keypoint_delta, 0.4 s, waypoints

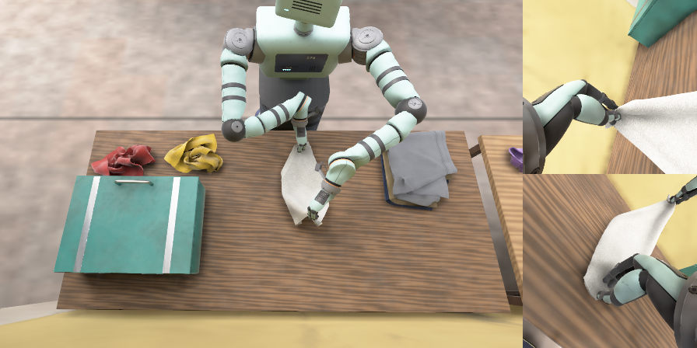R 159 1120 523, 0 100 0, 5 0 -100, 16, tips 12 25 105, 17 54 105, 3 53 105. L 168 954 179, 0 91 -41, 65 32 69, 0, tips 14 -34 105, 18 -46 107, 4 -29 101. Base. Camera 1135, -1 94 33, 100 1 0

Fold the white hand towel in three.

R500502497500501487499501515t500506500i500491500m500492500 L500500500500500500500500500t504465480i497526486m500502498 B500500500
